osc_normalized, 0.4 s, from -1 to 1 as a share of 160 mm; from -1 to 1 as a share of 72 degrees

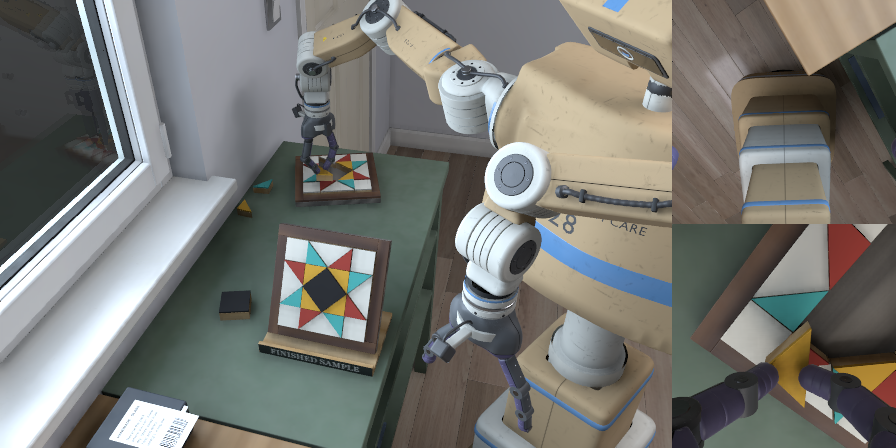R -45 -747 905, 0 0 -100, -100 6 0, 12, tips 0 -12 146, 0 17 146. L 347 -11 1073, 0 0 -100, 0 -100 0, 126, tips 0 75 146, 0 -74 147. Base. Camera 820 261 1730, -54 -59 -60, -73 69 -3

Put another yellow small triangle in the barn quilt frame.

[-0.139, -0.080, -0.025, 0.002, 0.003, 0.086, 1.00, 0.000, 0.000, 0.000, 0.000, 0.000, 0.000, 0.001, -0.002, -0.001, 0.000, 0.000, 0.000, -1.00, 0.000, 0.000, 0.000, 0.000, 0.000, 0.000, 0.000, 0.000, 0.000]
